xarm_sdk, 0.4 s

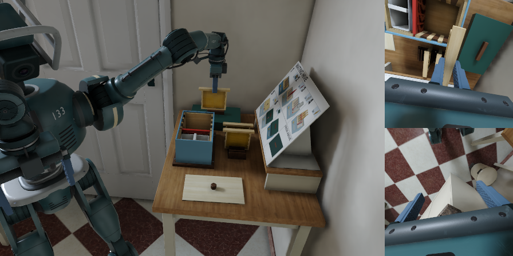R 347 -63 344, 0 0 -100, 0 100 0, 110. L 104 699 264, 1 1 -100, -68 73 0, 19. Base. Camera 844 -97 762, -62 56 -54, 66 75 1
right.set_servo_cartesian([346.9, -63.4, 343.6, 180.0, 0.0, 179.9])
right.set_gripper_position(850)
left.set_servo_cartesian([104.4, 699.1, 263.5, 179.8, 0.6, -136.9])
left.set_gripper_position(145)
base.move(0.0, 0.0, 0.0)

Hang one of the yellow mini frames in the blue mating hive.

right.set_servo_cartesian([346.8, -63.4, 343.6, 179.9, 0.0, 179.9])
left.set_servo_cartesian([65.8, 645.4, 249.1, 179.8, 0.2, -136.9])
left.set_gripper_position(4)
base.move(-0.1, 0.1, 0.0)
